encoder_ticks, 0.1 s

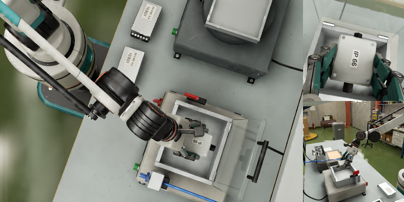R joints 22 6 118 15 57 154, 629 -180 244, 58 0 -82, 0 -100 0, 70. Torso joints 57. Camera 516 -219 1216, -5 11 -99, 94 33 -1
2295,2119,3385,2214,2702,3801,70,57

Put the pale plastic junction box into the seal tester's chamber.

2295,2128,3408,2214,2702,3801,58,57
